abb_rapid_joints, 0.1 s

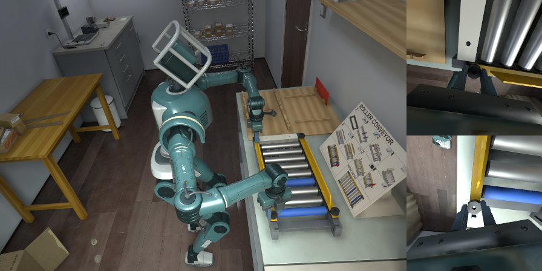R joints 45 84 -47 110 -94 89 -85, 373 -427 89, 0 1 -100, 94 34 0, 29. L joints 84 22 -90 110 -96 90 85, 373 29 89, 0 1 -100, -6 -100 -1, 29. Torso joints 353. Base. Camera 224 -1063 972, -9 79 -61, 99 2 -12
T_ROB_R: MoveAbsJ [44.6,83.9,-47.3,110.3,-94.5,88.9,-85.4], vmax, fine, tool0;
T_ROB_R: g_MoveTo 28.8;
T_ROB_L: MoveAbsJ [84.4,22.1,-89.8,110.2,-95.5,90.3,84.8], vmax, fine, tool0;
T_ROB_L: g_MoveTo 28.8;
Set_torso [353.0];
Set_base [0.0,0.0,0.0];

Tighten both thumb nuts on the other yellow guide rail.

T_ROB_R: MoveAbsJ [44.0,83.6,-47.1,110.0,-94.8,88.9,-58.5], vmax, fine, tool0;
T_ROB_R: g_MoveTo 19.8;
T_ROB_L: MoveAbsJ [84.7,22.3,-90.9,110.0,-95.3,89.2,57.6], vmax, fine, tool0;
T_ROB_L: g_MoveTo 19.8;
Set_torso [357.3];
